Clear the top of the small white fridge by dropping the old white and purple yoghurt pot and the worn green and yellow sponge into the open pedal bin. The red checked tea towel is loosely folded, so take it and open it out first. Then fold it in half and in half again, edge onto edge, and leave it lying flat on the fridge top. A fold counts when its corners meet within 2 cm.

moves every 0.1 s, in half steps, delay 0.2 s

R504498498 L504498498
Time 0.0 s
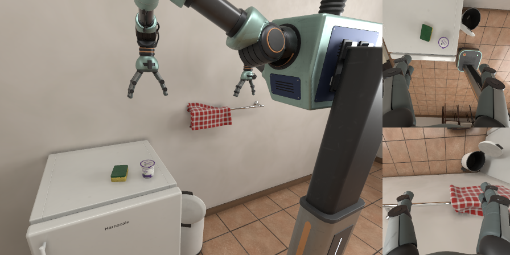C520 R589560589500600500410500455126t500425646i512574647m488574647e623529522 L456540464500600500589500545126t500575645i512426647m488426647e479452393

hold
L506498499503500500500
L509500505504500498500
L514504508507498495500
L518508512511498493500
L523510519515498491500
L525510523516496490500
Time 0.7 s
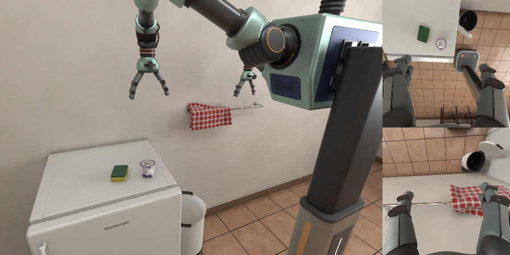C520 R589560589500600500411500455126t500425646i512574647m488574647e623529522 L458542466504600505589495545126t500575645i512426647m488426647e479454392

L530510527517494488500
L533510532523494485500
L537508537524492483500
L537506540527490483500
L540502543529488480500
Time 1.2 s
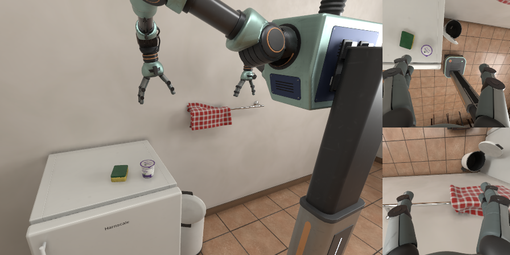C520 R589560589500600500411500455126t500425646i512574647m488574647e623529522 L465544474514597521586478547126t500575645i512426647m488426647e477457390

L541498545532486479500
L538494548533484478500
L537490550534480476500
L534486550536476475500
L530482549534474473500
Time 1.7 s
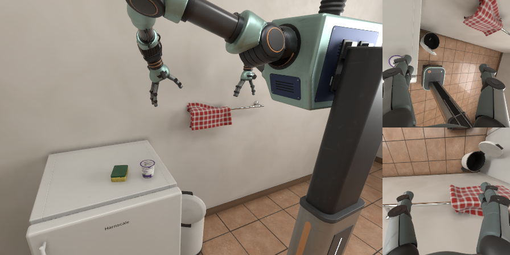C520 R589560589500600500411500455126t500425646i512574647m488574647e623529522 L475544489527582551571447547126t500575645i512426647m488426647e475466387

L519476546534470473500
L513474544535466472500
L506472541534464471500
L497472533532462469500
L486474524529456470500
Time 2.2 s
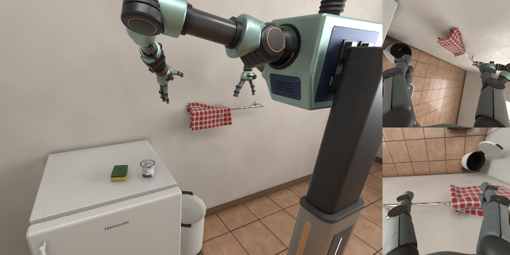C520 R589560589500600500411500455126t500425646i512574647m488574647e623529522 L479538503525554580540419542126t500575645i512426647m488426647e473476382

L478480518526452467500
L470486509523450465500
L463496498520448465500
L458502489516446464500e506558479
L452510480511442455500e508558481
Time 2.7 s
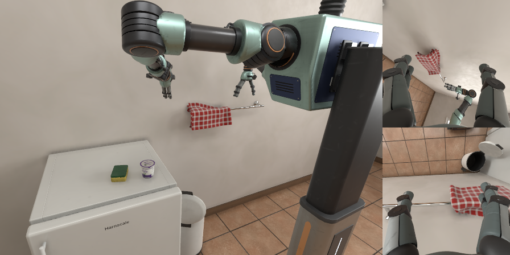C520 R589560589500600500411500455126t500425646i512574647m488574647e623529522 L470534509498530596496405530126t500575645i512426647m488426647e473490377

L446512472511436442500
L444516465512430428500
L447524457514428419500
L456534449514424412500
L470538448516426410500
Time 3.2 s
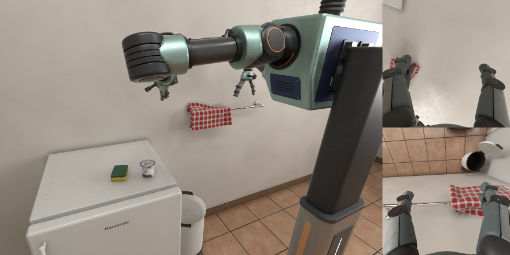C520 R589560589500600500411500455126t500425646i512574647m488574647e623529522 L455539502460533586434425499126t500575645i512426647m488426647e475504373

L485536452520430411500
L494526462523438421500
L503518471525442428500
L508516473525442428500
L514516476524442429500
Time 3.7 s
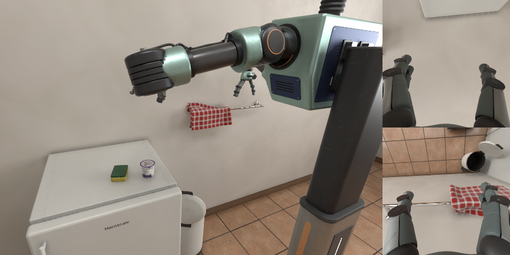C520 R589560589500600500411500455126t500425646i512574647m488574647e623529522 L450549492449556565418492443126t500575645i512426647m488426647e477511374

L514516476521442435500
L512520476520442439500
L500524474519438444500
L484530472519434448500
L474536469518430453500
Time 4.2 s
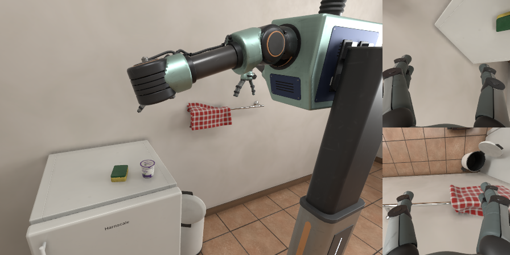C520 R589560589500600500411500455126t500425646i512574647m488574647e623529522 L452555486456573552471543415126t500575645i512426647m488426647e478516376

L471540466514430457500
L473542466514430460500
L479540468514432463500
L485542467513432464500
L489542468510432465500
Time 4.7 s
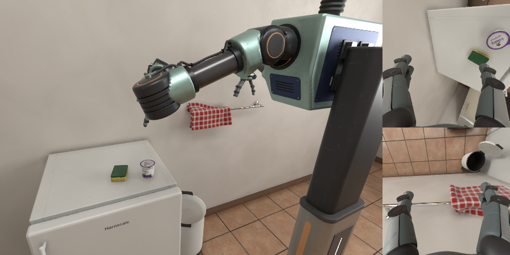C520 R589560589500600500411500455126t500425646i512574647m488574647e623529522 L445567478460584536543552426126t500575645i512426647m488426647e480525378

L494540469508436468500
L497540472508436471500
L501538473507438472500
L506536477506442474500
L509534476503444474500
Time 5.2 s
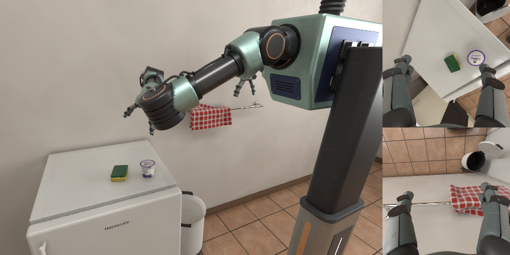C520 R589560589500600500411500455126t500425646i512574647m488574647e623529522 L443578471469593522588537471126t500575645i512426647m488426647e483533381

L512532479502448478500
L512530482501450480500
L514528483499454482500
L515526484499456482500
L515524484498460483500
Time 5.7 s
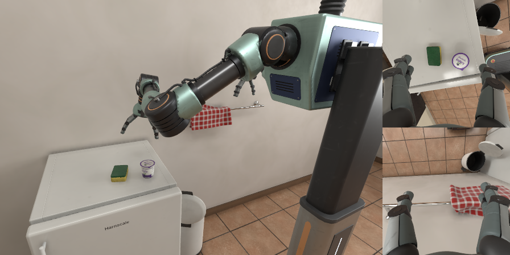C520 R589560589500600500411500455126t500425646i512574647m488574647e623529522 L446588465481598511597517517126t500575645i512426647m488426647e486539385

L517522485497462485500
L517520488497466488500
L516516490496468489500
L513514490496472489500
L513512493496476492500
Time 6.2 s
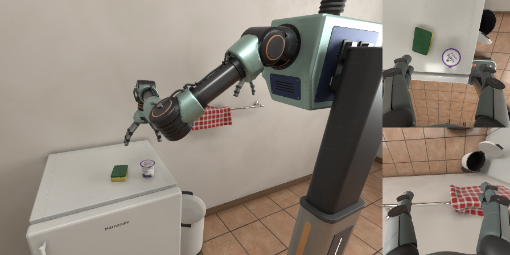C520 R589560589500600500411500455126t500425646i512574647m488574647e623529522 L450594462492600504588505548126t500575645i512426647m488426647e488542387

L513510493498478493500
L511508493498482493500
L511506493497486495500
L508504496498490496500
L507502498498492499500
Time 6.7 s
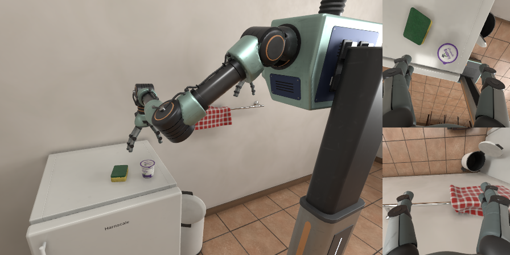C520 R589560589500600500411500455126t500425646i512574647m488574647e623529522 L452597461499600501578500563126t500575645i512426647m488426647e489544389

hold
hold
hold
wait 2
L505494497
hold
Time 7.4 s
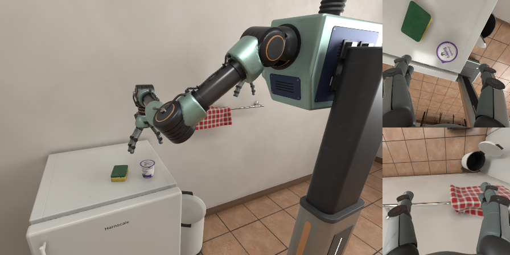C520 R589560589500600500411500455126t500425646i512574647m488574647e623529522 L453598461500600500575500566126t500575645i512426647m488426647e490545390

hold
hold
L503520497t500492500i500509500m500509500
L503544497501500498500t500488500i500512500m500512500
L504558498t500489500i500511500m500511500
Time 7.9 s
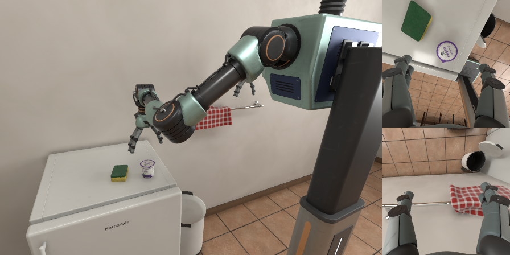C520 R589560589500600500411500455126t500425646i512574647m488574647e623529522 L453599460500600500575500566126t500573646i512428647m488428647e490545389

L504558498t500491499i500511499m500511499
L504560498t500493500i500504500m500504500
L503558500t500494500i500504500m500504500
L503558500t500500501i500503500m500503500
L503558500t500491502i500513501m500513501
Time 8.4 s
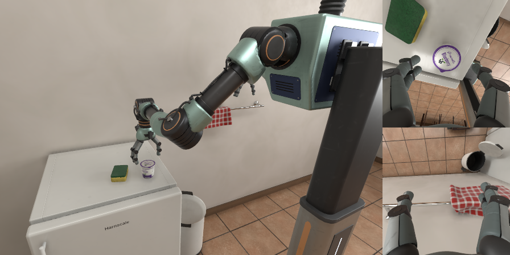C520 R589560589500600500411500455126t500425646i512574647m488574647e623529522 L453615460501600500575499566099t500558646i512442647m488442647e496552393

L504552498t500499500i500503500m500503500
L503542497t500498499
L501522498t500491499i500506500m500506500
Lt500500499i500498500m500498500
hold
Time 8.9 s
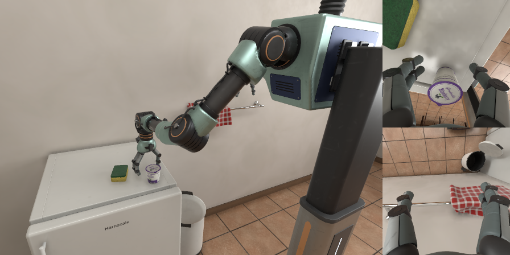C520 R589560589500600500411500455126t500425646i512574647m488574647e623529522 L453628460501600500575499566088t500554646i512448647m488448647e500556397

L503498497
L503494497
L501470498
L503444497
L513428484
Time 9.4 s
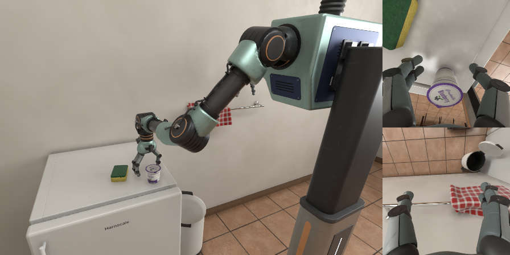C520 R589560589500600500411500455126t500425646i512574647m488574647e623529522 L453626460500600500575500566091t500555645i512447647m488447647e500556396

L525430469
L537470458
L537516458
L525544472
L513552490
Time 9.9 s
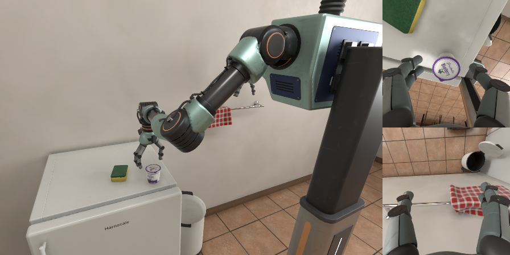C520 R589560589500600500411500455126t500425646i512574647m488574647e623529522 L459616453500600500575500566091t500555645i512447647m488447647e496549382

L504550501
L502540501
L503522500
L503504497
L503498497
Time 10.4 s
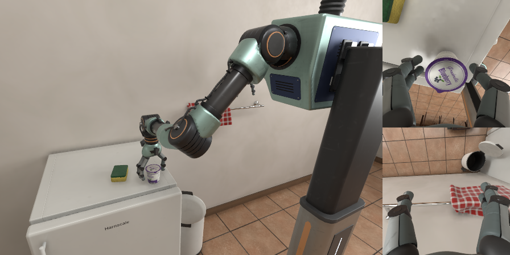C520 R589560590500600500411500455126t500425646i512574647m488574647e623529522 L461628452501600500575499566091t500555645i512447647m488447647e501554384

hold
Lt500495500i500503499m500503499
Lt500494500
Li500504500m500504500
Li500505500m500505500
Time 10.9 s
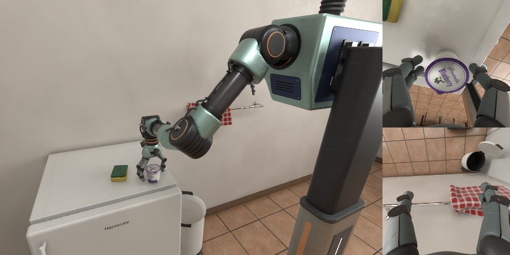C520 R589560589500600500411500455126t500425646i512574647m488574647e623529522 L461628452500600500575500566085t500551645i512449646m488449646e501554384

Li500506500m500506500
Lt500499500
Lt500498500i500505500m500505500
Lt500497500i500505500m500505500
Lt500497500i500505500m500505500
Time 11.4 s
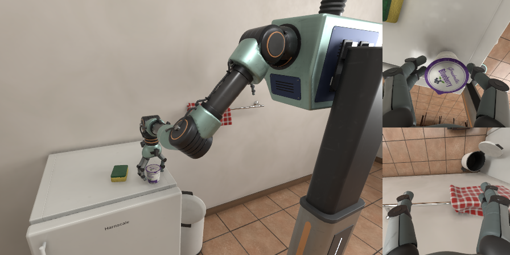C520 R589560589500600500411500455126t500425646i512574647m488574647e623529522 L461628452500600500575500566076t500548645i512455646m488455646e501554384

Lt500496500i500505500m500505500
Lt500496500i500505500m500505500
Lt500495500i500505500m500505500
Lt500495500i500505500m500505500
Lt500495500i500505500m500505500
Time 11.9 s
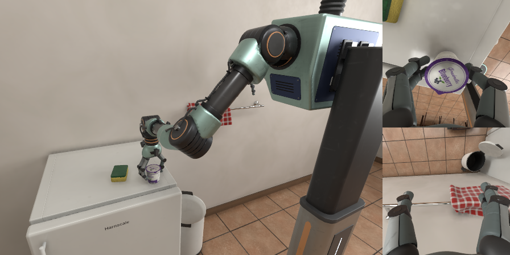C520 R589560589500600500411500455126t500425646i512574647m488574647e623529522 L461628452500600500575500566063t500543645i512462646m488462646e501554384

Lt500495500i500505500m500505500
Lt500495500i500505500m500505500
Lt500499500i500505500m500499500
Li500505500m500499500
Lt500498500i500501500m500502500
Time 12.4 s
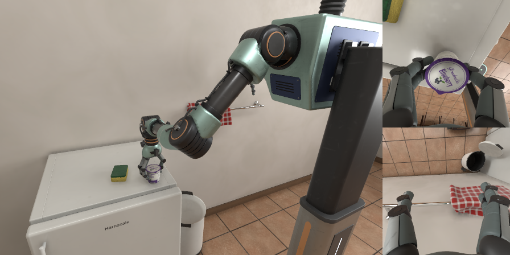C520 R589560589500600500411500455126t500425646i512574647m488574647e623529522 L461628452500600500575500566054t500538646i512469647m488466647e501554384

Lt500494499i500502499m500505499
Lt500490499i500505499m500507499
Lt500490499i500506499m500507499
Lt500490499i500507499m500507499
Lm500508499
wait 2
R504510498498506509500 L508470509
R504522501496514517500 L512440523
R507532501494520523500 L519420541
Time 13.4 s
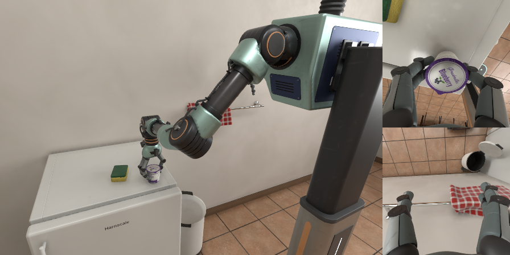C520 R589560589500600500410500456126t500425646i512574647m488574647e624530522 L461628452501600500575500566050t500536646i512470646m488467647e501554384

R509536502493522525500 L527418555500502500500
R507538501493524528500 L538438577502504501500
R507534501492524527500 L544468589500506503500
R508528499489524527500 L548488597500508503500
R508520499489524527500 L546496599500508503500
